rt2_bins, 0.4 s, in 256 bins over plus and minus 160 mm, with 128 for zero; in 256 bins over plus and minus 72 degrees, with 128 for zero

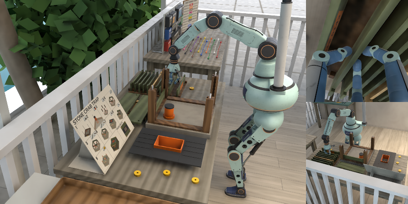R 581 -85 65, 0 0 -100, 100 0 0, 23, tips 0 -20 147, 17 10 147, -17 10 147. Base. Camera 206 1875 951, 23 -85 -47, -96 -27 3

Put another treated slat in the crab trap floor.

0 128 128 128 128 128 128 232 128 129 127 127 128 128 132 125 128 128 128 128
